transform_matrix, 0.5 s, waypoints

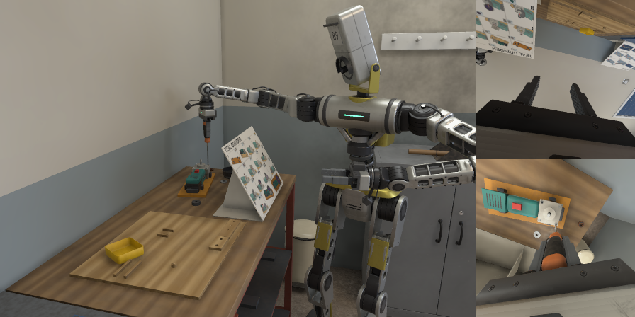R 175 -682 216, 1 0 -100, -50 -86 -1, 29. L 409 47 216, 50 -87 0, 87 50 0, 60. Base. Camera 1433 539 584, -74 -61 -27, -63 77 -1
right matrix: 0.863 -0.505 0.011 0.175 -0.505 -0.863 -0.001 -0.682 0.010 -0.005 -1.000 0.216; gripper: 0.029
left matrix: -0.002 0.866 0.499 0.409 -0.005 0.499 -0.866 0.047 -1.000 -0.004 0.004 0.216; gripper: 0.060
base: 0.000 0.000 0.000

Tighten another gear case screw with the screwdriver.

right matrix: 0.804 0.595 0.007 0.176 0.595 -0.804 0.010 -0.683 0.012 -0.004 -1.000 0.216; gripper: 0.019
left matrix: -0.004 0.867 0.498 0.409 -0.003 0.498 -0.867 0.046 -1.000 -0.005 0.001 0.216
